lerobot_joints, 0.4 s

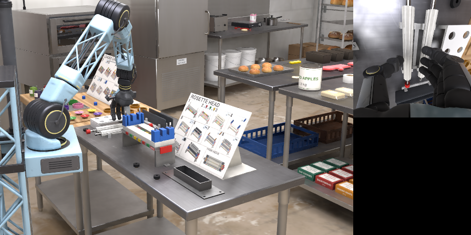R joints -27 39 32 105 -15 32 -39, 448 580 86, -6 25 -97, -21 94 26, 42, tips 0 -34 176, 30 32 178, 0 32 178, -30 31 178. Torso joints 531. Base. Camera 20 -1886 841, 27 92 -29, 96 -28 0
{"j1.pos": -27.2, "j2.pos": 38.9, "j3.pos": 32.3, "j4.pos": 105.0, "j5.pos": -15.1, "j6.pos": 31.7, "j7.pos": -38.7, "grip.pos": 28, "thumb_x.pos": 0.0, "thumb_y.pos": -33.5, "thumb_z.pos": 175.7, "index_x.pos": 30.3, "index_y.pos": 31.7, "index_z.pos": 178.2, "middle_x.pos": 0.0, "middle_y.pos": 31.7, "middle_z.pos": 177.9, "ring_x.pos": -30.3, "ring_y.pos": 31.4, "ring_z.pos": 177.9, "t1.pos": 531.0, "forward.pos": 0.0, "left.pos": 0.0, "turn_left.pos": 0.0}

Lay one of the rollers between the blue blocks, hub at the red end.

{"j1.pos": -27.8, "j2.pos": 40.2, "j3.pos": 31.5, "j4.pos": 105.2, "j5.pos": -15.8, "j6.pos": 30.3, "j7.pos": -38.5, "grip.pos": 28, "thumb_x.pos": 0.0, "thumb_y.pos": -34.0, "thumb_z.pos": 175.8, "index_x.pos": 30.3, "index_y.pos": 31.6, "index_z.pos": 178.2, "middle_x.pos": 0.0, "middle_y.pos": 31.0, "middle_z.pos": 177.5, "ring_x.pos": -30.3, "ring_y.pos": 30.8, "ring_z.pos": 177.5, "t1.pos": 531.0, "forward.pos": 0.1, "left.pos": 0.0, "turn_left.pos": 0.0}
